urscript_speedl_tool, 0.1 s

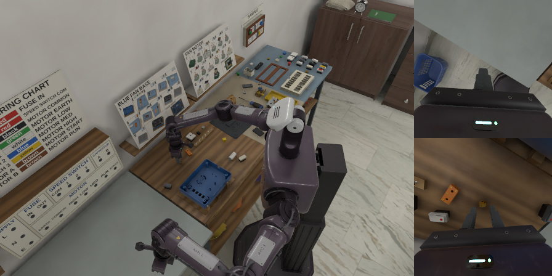R -248 1394 1053, 0 100 0, -15 0 -99, 31. L -252 1203 386, -20 98 -4, 21 8 97, 0. Base. Camera 1440, -5 76 65, 100 6 0

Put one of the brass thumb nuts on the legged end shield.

speedl(in_tool([-0.003, 0.000, 0.046, 0.00, 0.00, 0.00]), a=5) # right
rq_move(182) # right
speedl(in_tool([0.000, 0.000, 0.000, 0.00, 0.00, 0.00]), a=5) # left
rq_move(255) # left
set_base([0.000, 0.000, 0.00])
